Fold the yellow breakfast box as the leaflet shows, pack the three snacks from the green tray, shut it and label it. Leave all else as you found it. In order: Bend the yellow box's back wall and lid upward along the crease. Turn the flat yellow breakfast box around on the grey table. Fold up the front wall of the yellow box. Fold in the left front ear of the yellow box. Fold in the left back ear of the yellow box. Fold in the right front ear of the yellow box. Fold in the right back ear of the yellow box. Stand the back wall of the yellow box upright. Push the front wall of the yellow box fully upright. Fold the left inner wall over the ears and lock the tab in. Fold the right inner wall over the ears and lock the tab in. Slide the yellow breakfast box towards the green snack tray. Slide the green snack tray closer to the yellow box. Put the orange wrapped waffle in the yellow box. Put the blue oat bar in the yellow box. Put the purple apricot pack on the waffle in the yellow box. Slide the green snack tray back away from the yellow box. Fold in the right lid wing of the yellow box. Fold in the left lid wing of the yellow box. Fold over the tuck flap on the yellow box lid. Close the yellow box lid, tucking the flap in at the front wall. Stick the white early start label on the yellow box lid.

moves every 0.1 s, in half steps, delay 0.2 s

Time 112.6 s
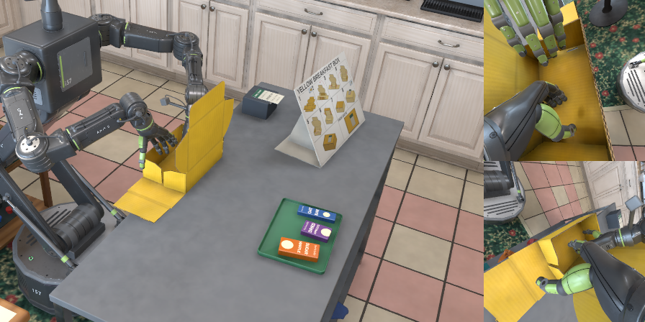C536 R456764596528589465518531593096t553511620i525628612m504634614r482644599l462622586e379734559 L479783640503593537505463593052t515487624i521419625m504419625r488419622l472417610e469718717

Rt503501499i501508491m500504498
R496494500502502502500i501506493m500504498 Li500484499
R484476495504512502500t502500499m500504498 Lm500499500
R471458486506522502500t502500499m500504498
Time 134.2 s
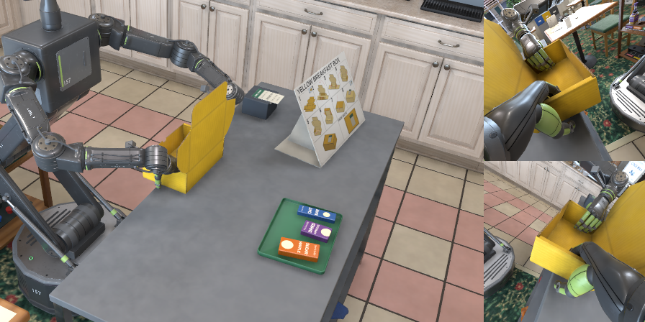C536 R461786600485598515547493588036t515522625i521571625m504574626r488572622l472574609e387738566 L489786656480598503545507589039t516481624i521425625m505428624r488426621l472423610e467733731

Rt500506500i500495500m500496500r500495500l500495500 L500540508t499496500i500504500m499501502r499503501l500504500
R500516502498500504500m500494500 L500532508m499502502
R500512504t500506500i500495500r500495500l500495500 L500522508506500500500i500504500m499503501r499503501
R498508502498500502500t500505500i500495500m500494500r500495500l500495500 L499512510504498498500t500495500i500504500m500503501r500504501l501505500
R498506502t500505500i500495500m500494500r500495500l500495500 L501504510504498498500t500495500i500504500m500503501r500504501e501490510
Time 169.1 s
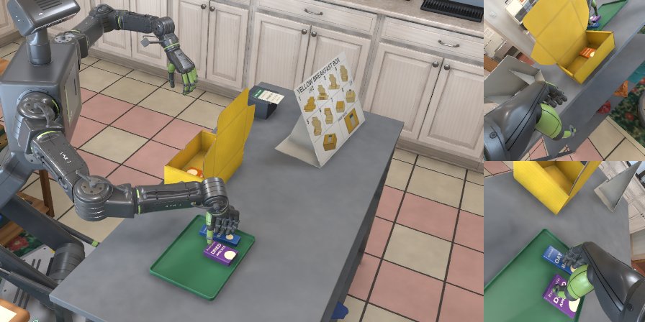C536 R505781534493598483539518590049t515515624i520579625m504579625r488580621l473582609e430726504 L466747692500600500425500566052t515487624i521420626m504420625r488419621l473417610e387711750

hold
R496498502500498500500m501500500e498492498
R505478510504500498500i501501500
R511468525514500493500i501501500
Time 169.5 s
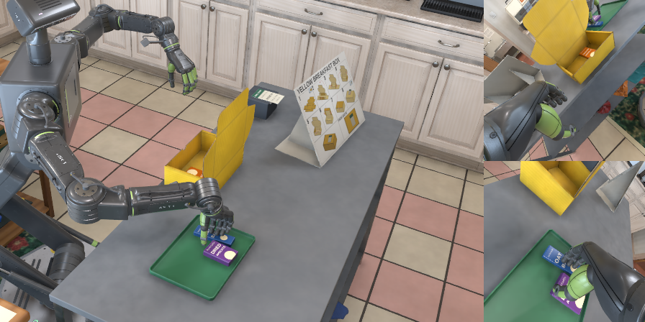C536 R501781533492598483539518590050t515515624i521579626m503580625r488580621l473582609e427725501 L466747692500600500425500566052t515487624i521420626m504420625r488419621l473417610e387712750

R506474542527500487500
R500488540527500487500i499499500
R497494520
hold
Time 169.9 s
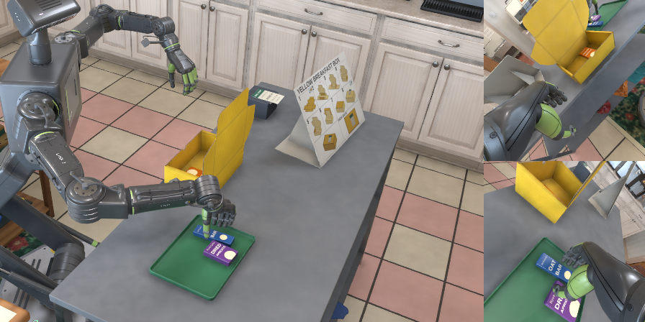C536 R503776540498600497540504592050t515515624i522580626m504580625r488580621l473582609e426726500 L466747692500600500425500566052t515487624i521420626m504420625r488419621l473417610e387712750

hold
hold
hold
R498516500
R498536498
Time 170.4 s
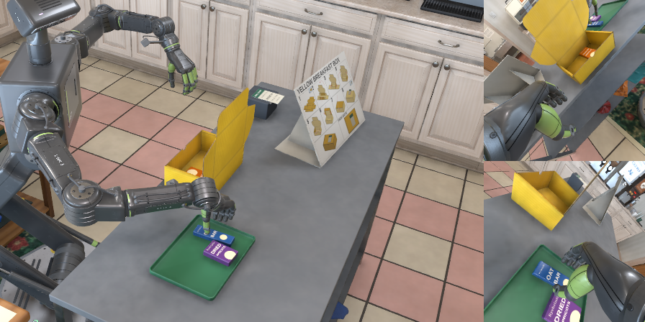C536 R503776542500600500540500592050t515515624i521579626m504580625r488580621l473582609e425726500 L466747692500600500425500566052t515487624i521420626m504420625r488419621l473417610e387712750

R498546496
R500540496500498500500
R498524498
hold
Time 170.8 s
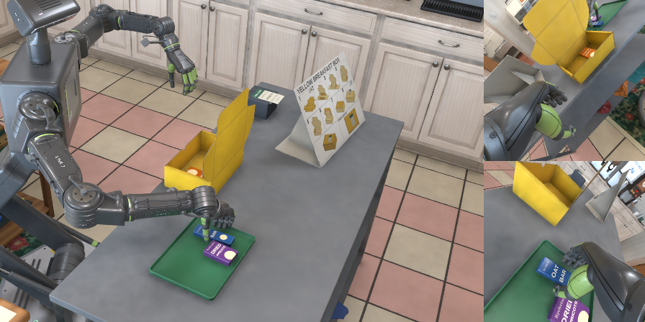C536 R503785541500600500539500592050t515515624i521579626m504580625r488580621l473582609e426730501 L466747692500600500425500566052t515487624i521420626m504420625r488419621l473417610e387712750

hold
hold
Rt500505500i500495500m500495500r500495500l500495500
hold
Rt500505500i500494500m500495500r500495500l500495500
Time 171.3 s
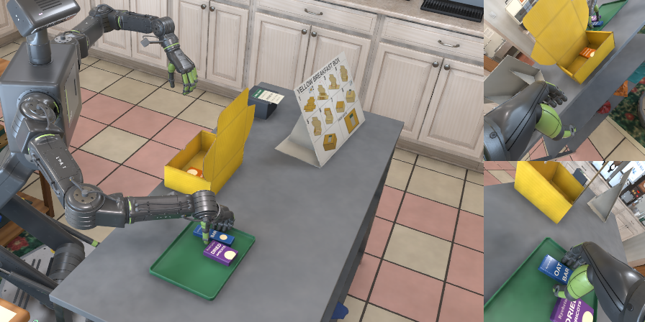C536 R503786541500600500539500592050t515515624i521579626m504580625r488580621l473582609e426730501 L466747692500600500425500566052t515487624i521420626m504420625r488419621l473417610e387712750

Rt500504500i500494500m500495500r500495500l500495500
Rt500504500i500494500m500495500l500495500
Rt500504500i500493500m500495500r500496500l500495500
Rt500504500i500493500m500495500r500496500l500495500
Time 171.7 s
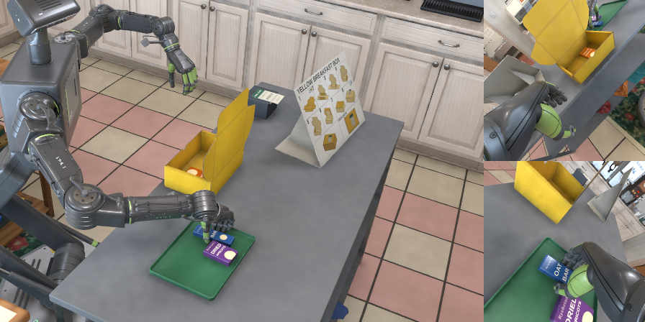C536 R503786541500600500539500592038t515520624i521573626m504574625r488574621l473576609e426730501 L466747692500600500425500566052t515487624i521420626m504420625r488419621l473417610e387712750

Rt500501500i500497500m500499500r500493500l500494500
Rt500506499i500496499
Rt501511498i500495498m500499499r499500500
R498494500t501514497i500494498m500498499r500499500
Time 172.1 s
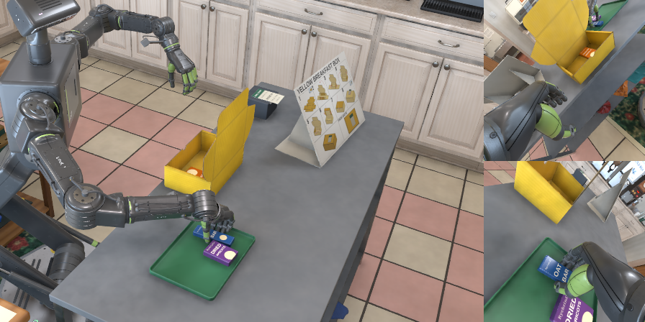C536 R503785541500600500539500592033t515521625i521569626m504569626r488569621l473569609e426730501 L466747692500600500425500566052t515487624i521420626m504420625r488419621l473417610e387712750

R500462500
R498426500t500512497i500492498m500496499l500498500
R490406499r500497499e495462488
R476408499e483460481
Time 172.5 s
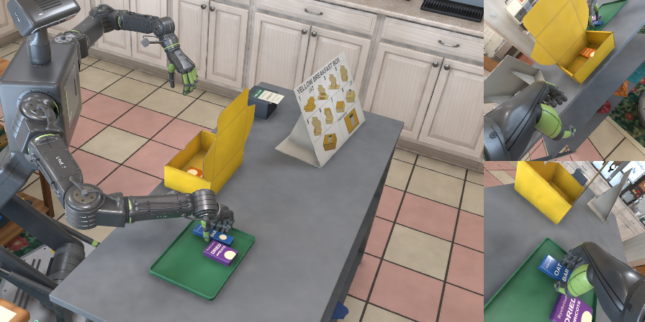C536 R503781541500600500539500592030t516524624i521569626m504569625r488568622l473566609e425728500 L466747692500600500425500566052t515487624i521420626m504420625r488419621l473417610e387712750

R448426501
R420448502
R402468505500502500500
R395480513
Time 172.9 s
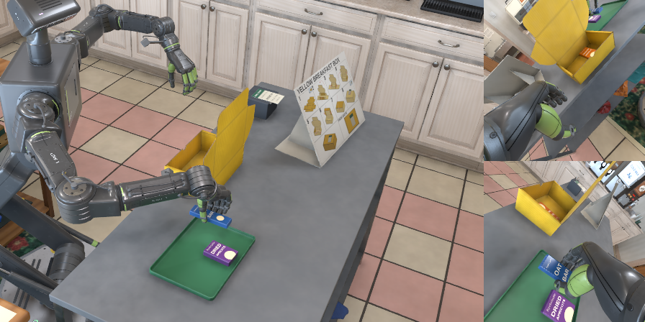C536 R496764541500600500539500592030t516524624i521568625m504568625r487567622l473564609e417721494 L466747692500600500425500566052t515487624i521420626m504420625r488419621l473417610e387711750

R398488529
R405492547
R416494566
R428496580
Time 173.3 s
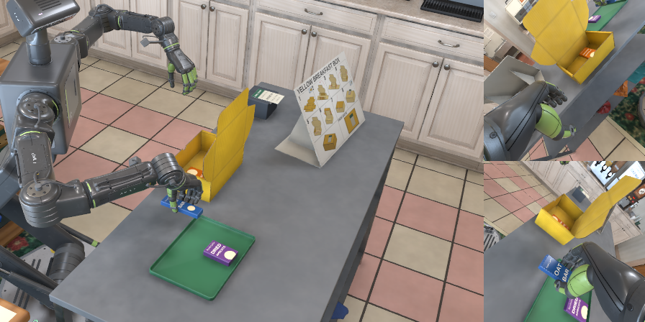C536 R474760545501600499540500592030t516524624i521568625m504568625r487567622l473564609e402717487 L466747692500600500425500566052t515487624i521420626m504420625r488419621l473417610e387711750

R441498589
R457496596502502500500
R483494601t499512498e567514523
R509494603e592514537
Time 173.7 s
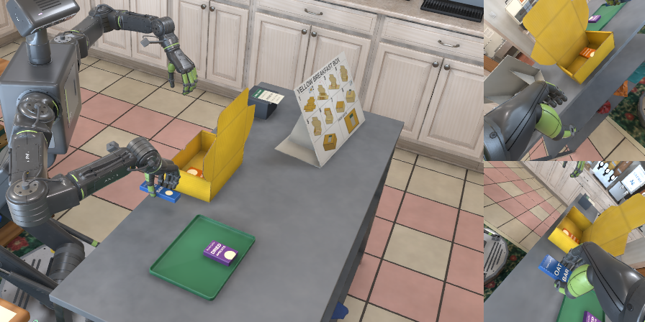C536 R460760563500600499540501592030t516524624i521568625m504568625r487567622l473564609e403718487 L466747692500600500425500566052t515487624i521420626m504420625r488419621l473417610e387711750

R535492598
R553492591500502500500
R562492587
R562492585
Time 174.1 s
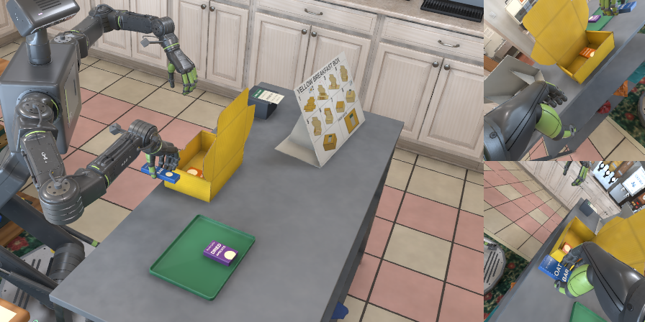C536 R464759584500600500541500591030t515523624i521568625m504568625r487567622l473564609e424721498 L466747692500600500425500566052t515487624i521420626m504420625r488419621l473417610e387712750

R560492585
R560492585502502498500
R560492585
R562492583
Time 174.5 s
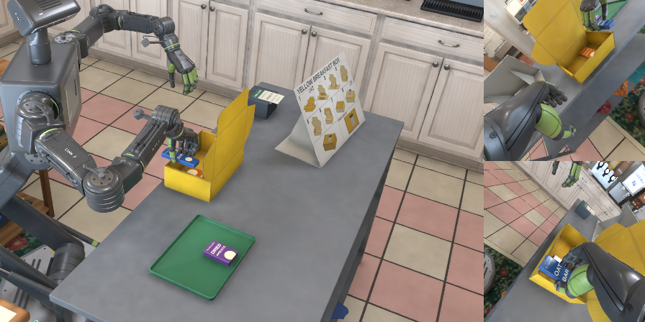C536 R476758601500600499541501591030t515523624i521568625m504568625r487567622l473564609e438723511 L466747692500600500425500566052t515487624i521420626m504420625r488419621l473417610e387712750

R562496579
R562504569
R557522553e527506567
R548538535e517508551
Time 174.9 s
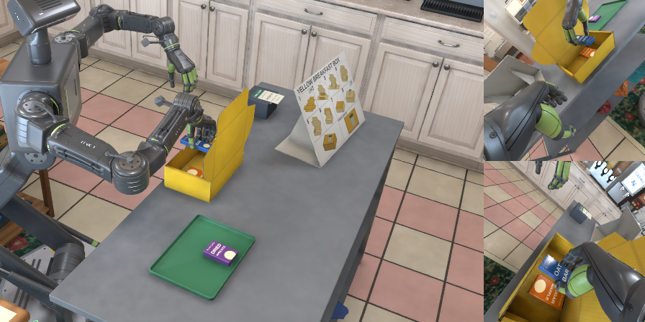C536 R489757619500600500542500591030t515523624i521568625m504568625r487567622l473564609e450723530 L466747692500600500425500566052t515487624i521420626m504420625r488419621l473417610e387712750

R527530515500502500500e507510526
hold
R498496496502500498500
hold
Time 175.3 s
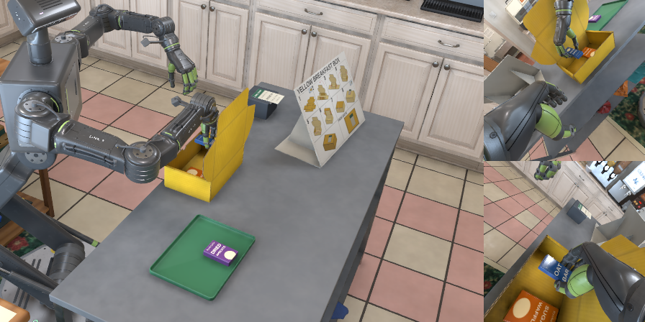C536 R499763628499600499543501590030t515523624i521568625m504568625r487567622l473564609e454724541 L466748692500600500425500566052t515487624i521420626m504420625r488419621l473417610e387711750

hold
hold
hold
hold
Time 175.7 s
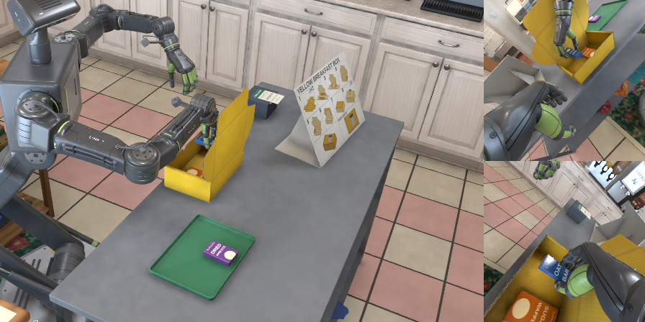C536 R499763628500600500543500591030t515523624i521568625m504568625r487567622l473564609e454725541 L466747692500600500425500566052t515487624i521420626m504420625r488419621l473417610e387711750

R498498496t498512498i500493499m500498500r501497499
hold
hold
R498498498
hold
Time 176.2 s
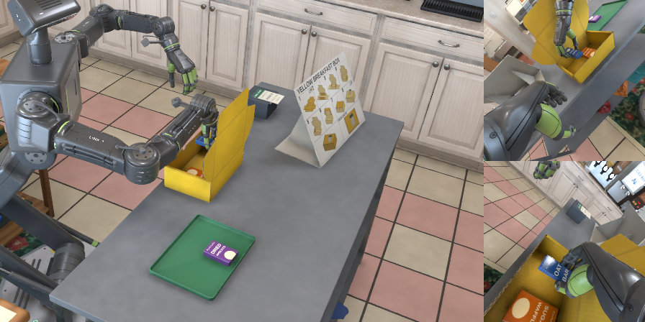C536 R499763628500600500543500591030t515523625i521568626m504568625r488567622l473564609e454725541 L466747692500600500425500566052t515487624i521420626m504420625r488419621l473417610e387711750

R498516500
R500548502
R500574502t500512497m500498499r500498499
R500582500
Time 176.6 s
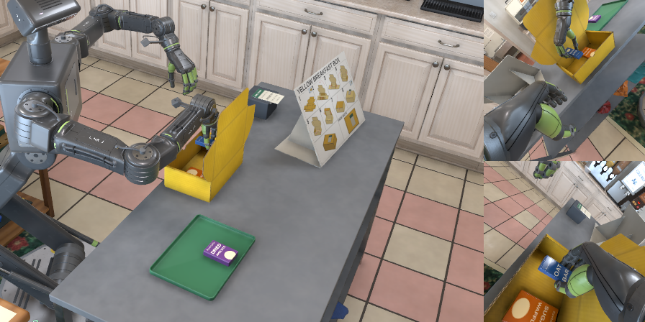C536 R499766628500600500543500591030t514523625i521568626m504568625r488568621l473564609e454727541 L466747692500600500425500566052t515487624i521420626m504420625r488419621l473417610e387711750

R500572498
R498556498
R498532498
R498512498
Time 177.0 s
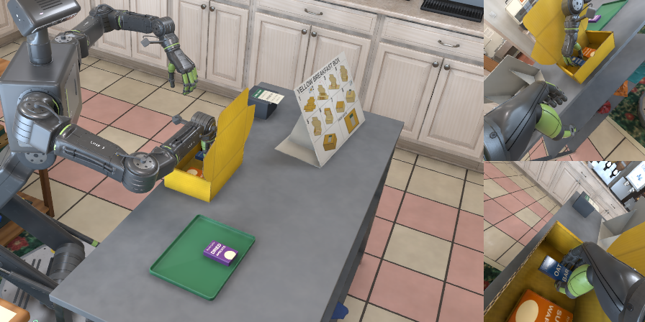C536 R500781628500600500542500591030t514523625i521568626m504568625r488568621l473564609e452734542 L466747692500600500425500566052t515487624i521420626m504420625r488419621l473417610e387711750

hold
hold
Rt500506499i500497499m500499500r500499500
Rt499500500i500499500m500499500r500499500
Rt500498500i500502500m500502500r500502500l500502500
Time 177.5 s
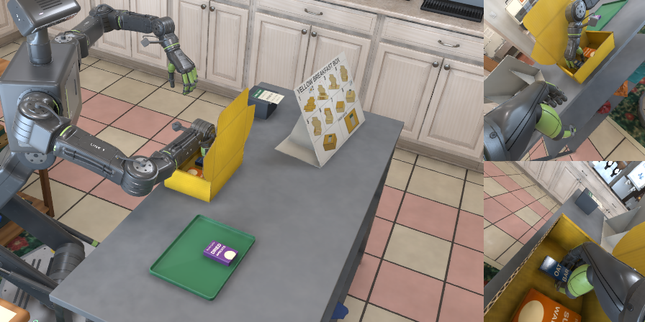C536 R500786628500600500542500591030t514523624i521568626m504568625r488568621l473564609e451736542 L466747692500600500425500566052t515487624i521420626m504420625r488419621l473417610e387711750

Rt500496500i500504500m500505500r500504500l500505500
Rt500492500i500511500m500510500r500507500l500513500
R498498498m500507500r500508500l500513500
Rt501497500i500505500l500510500
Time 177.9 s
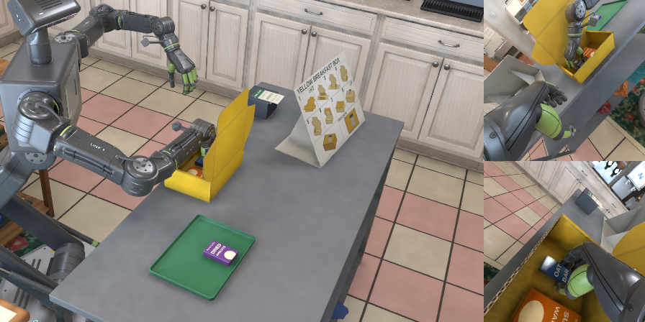C536 R500786628500600500542500591037t514520625i521571626m504572625r488571621l473568609e451736542 L466747692500600500425500566052t515487624i521420626m504420625r488419621l473417610e387711750

hold
hold
Rt500501500
R498480498
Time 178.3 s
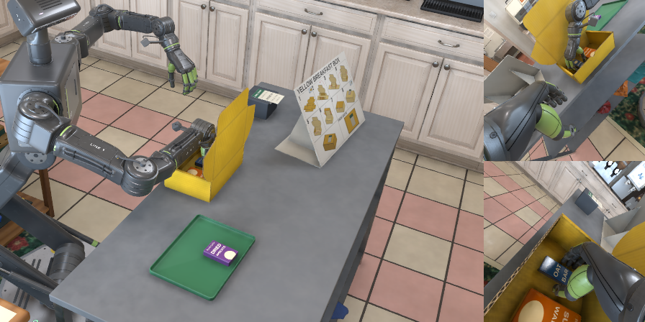C536 R500786628500600500542500591048t515515625i521578626m504577625r488578621l473580609e451736542 L466747692500600500425500566052t515487624i521420626m504420625r488419621l473417610e387711750

R498448498e508470496
R498422498e510456495
R498416498
R498416498
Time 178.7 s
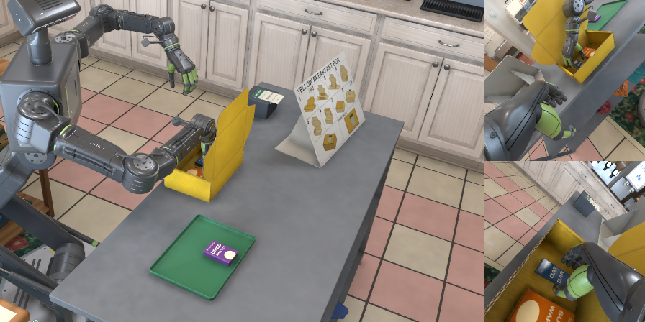C536 R500777628500600500543500591047t515516625i521578626m504577625r488578621l473580609e453731541 L466747692500600500425500566052t515487624i521420626m504420625r488419621l473417610e387711750

R498418498
R496436498
R496466498
hold
